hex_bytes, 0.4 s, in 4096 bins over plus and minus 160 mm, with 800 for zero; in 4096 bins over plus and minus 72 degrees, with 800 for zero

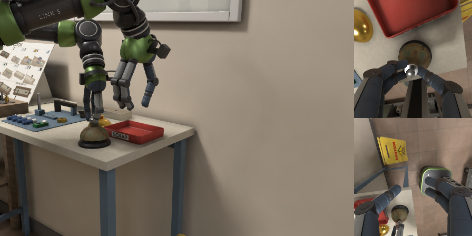R -86 142 712, -4 100 -6, -58 -7 -81, 45, tips 0 -31 146, 12 30 146, -12 30 146. L -233 236 913, -7 99 9, 49 12 -87, 15, tips 0 16 144, 12 -17 146, -12 -16 146. Base. Camera 1196, 1 24 97, 100 -4 0

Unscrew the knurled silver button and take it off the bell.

804800802800800800A3C80080080080080080080080080080F7FC7FF7FD7963FEFE6800800800800800800800800800800800800
